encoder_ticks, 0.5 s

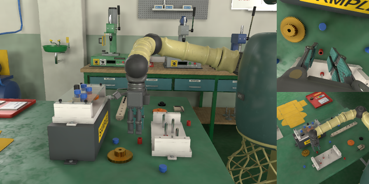R joints 102 12 81 94 101 83 -85, 692 172 916, 0 0 -100, -26 -97 0, 40. Torso joints 553. Base. Camera 761 1029 1271, -9 -97 -25, -100 8 2
3204,2183,2971,3114,3199,2989,1082,40,553,0,0,2048

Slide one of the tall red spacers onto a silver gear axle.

3183,2175,2950,3114,3177,2968,1089,34,553,0,0,2048
